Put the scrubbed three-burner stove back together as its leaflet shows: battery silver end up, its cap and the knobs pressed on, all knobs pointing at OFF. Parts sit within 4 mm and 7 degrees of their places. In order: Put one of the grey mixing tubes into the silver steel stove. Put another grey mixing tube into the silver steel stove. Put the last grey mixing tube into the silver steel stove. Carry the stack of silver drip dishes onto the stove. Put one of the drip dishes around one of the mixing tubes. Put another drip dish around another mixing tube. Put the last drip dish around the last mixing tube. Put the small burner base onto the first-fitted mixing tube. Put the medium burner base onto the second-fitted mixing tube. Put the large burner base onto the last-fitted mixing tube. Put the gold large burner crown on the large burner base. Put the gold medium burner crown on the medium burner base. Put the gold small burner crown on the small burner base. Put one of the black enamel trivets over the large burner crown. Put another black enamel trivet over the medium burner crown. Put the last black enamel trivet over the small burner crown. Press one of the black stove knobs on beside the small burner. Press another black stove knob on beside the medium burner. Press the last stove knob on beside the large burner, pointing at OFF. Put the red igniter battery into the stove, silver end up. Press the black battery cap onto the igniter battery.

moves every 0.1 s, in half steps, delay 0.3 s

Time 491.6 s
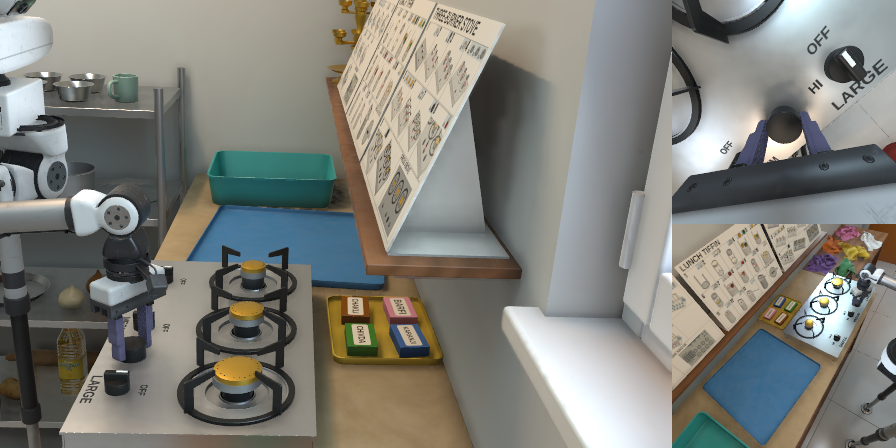C519 R426646509501600499445500416044e337598521

hold
R502526499
R502520499
R502514499
R502510499
R502508499
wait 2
R502502499
R502498499
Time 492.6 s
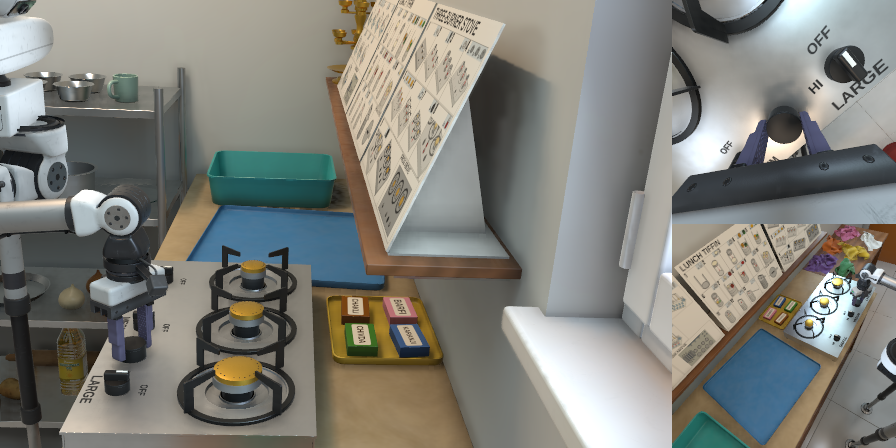C519 R426646509500600500445500416044e337598521

R502496499
hold
hold
R502496499500500500516
hold
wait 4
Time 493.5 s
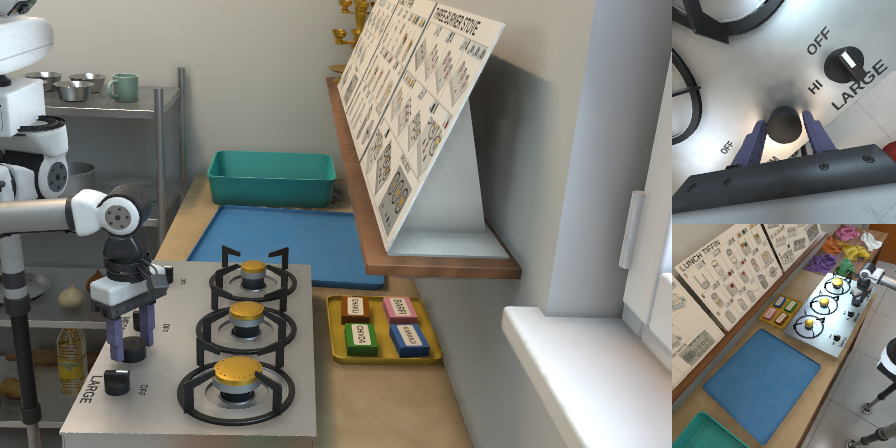C519 R426646509500600500445500416058e337597521

R500486500
R500460500
R505432505500502500500
R511414515500506500500
R522410528500510500500e525428508
R536414539500514500500e532418512
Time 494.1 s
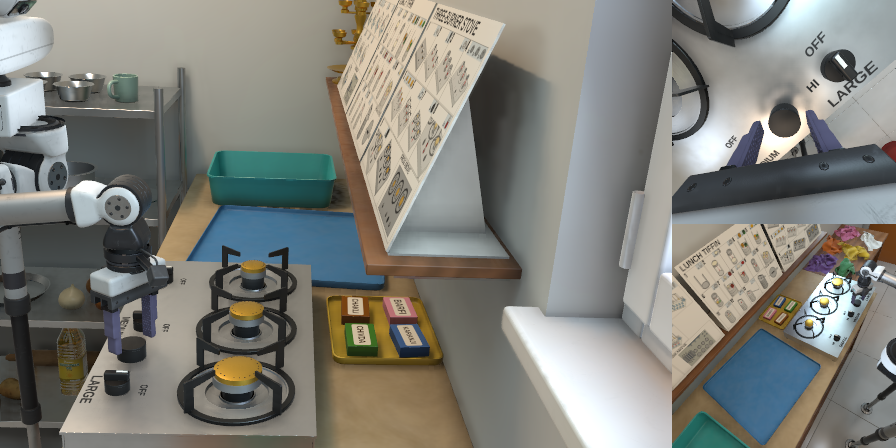C519 R427641509500600500445500416060e338596521

R544420550500514500500e542426512
R545424552500514500500
R540432547502510500500
R532446537502506500500
R521466524500504500500
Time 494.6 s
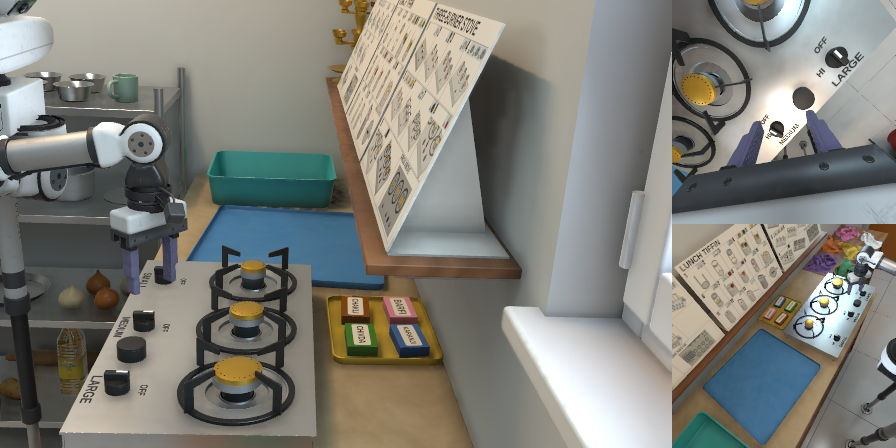C519 R434619517500600500437500422060e345579523

R510484511
R501496502
hold
hold
hold
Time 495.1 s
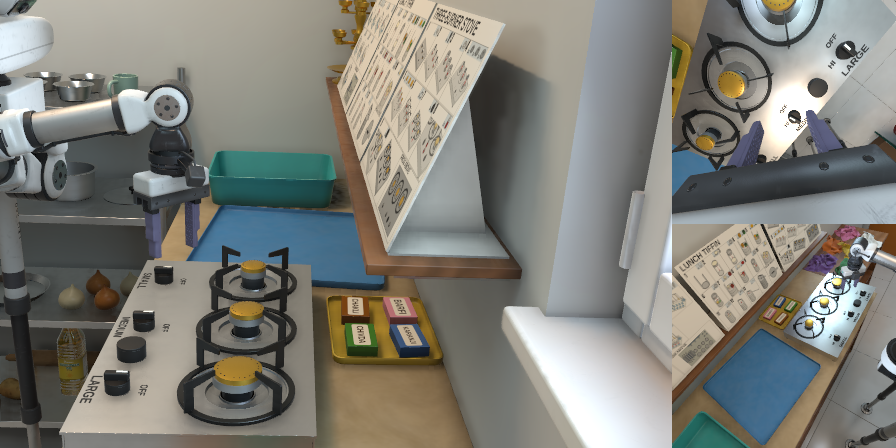C519 R440609524500600500433500425060e353572525

hold
R500502498
hold
hold
hold
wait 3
